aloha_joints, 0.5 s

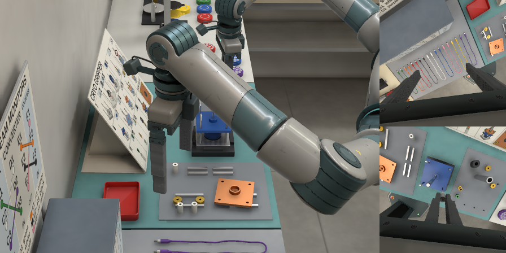R joints 114 33 -105 110 -71 82 43, 548 -130 979, 0 0 -100, 50 -86 0, 15. L joints 162 64 -134 87 -65 116 -163, 451 560 1212, 0 0 -100, 0 -100 0, 128. Torso joints 610. Base. Camera 105 1450 1979, 27 -77 -58, -94 -34 1
[2.833, 1.125, -2.335, 1.514, -1.128, 2.017, -2.848, 1.00, 1.996, 0.569, -1.828, 1.917, -1.244, 1.436, 0.751, 0.11, 0.610, 0.000, 0.000, 0.000]

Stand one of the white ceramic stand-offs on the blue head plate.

[2.833, 1.126, -2.335, 1.515, -1.129, 2.017, -2.848, 1.00, 1.973, 0.569, -1.838, 1.929, -1.269, 1.417, 0.762, 0.06, 0.610, 0.000, 0.000, 0.000]
